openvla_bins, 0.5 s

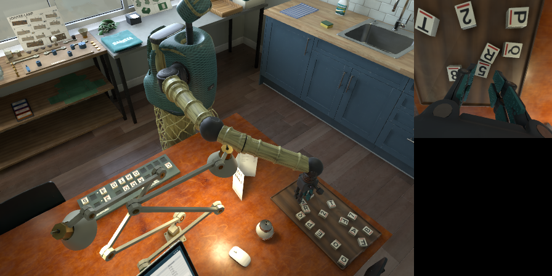R 478 293 1445, 3 71 71, -94 25 -22, 37. Base. Camera 1301, -3 -71 -71

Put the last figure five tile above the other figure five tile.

132 140 141 128 128 128 85 128 128 128
